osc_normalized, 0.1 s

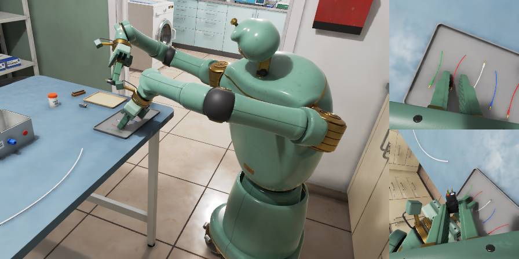R 572 -337 156, 43 61 -66, 6 -75 -66, 16. L 578 -256 20, 39 -37 -85, -71 -70 -2, 15. Camera 906 673 548, -50 -72 -48, -84 53 9

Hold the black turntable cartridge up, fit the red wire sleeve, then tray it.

[0.000, 0.000, 0.000, 0.000, 0.000, 0.000, 1.00, 0.000, 0.000, 0.000, 0.000, 0.000, 0.000, 0.72]
